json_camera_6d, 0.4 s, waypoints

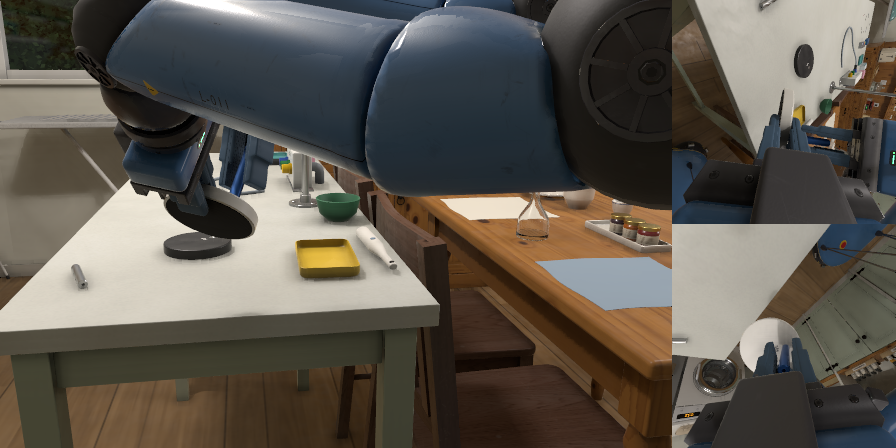R -100 -50 630, -9 97 -22, 85 -4 -52, 23. L -141 -31 587, -3 43 90, 22 -88 42, 15. Camera 266, 0 -97 -26
{"right": {"position": [-0.100, -0.050, 0.630], "rotation": [0.516, 0.239, 0.823, 0.852, -0.040, -0.522], "gripper": 0.023}, "left": {"position": [-0.141, -0.031, 0.587], "rotation": [-0.975, -0.214, 0.067, 0.222, -0.878, 0.424], "gripper": 0.015}}

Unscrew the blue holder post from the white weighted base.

{"right": {"position": [-0.098, -0.052, 0.627], "rotation": [0.987, 0.034, 0.157, 0.157, -0.402, -0.902], "gripper": 0.023}, "left": {"position": [-0.140, -0.033, 0.585], "rotation": [-0.975, -0.213, 0.064, 0.221, -0.884, 0.413], "gripper": 0.000}}
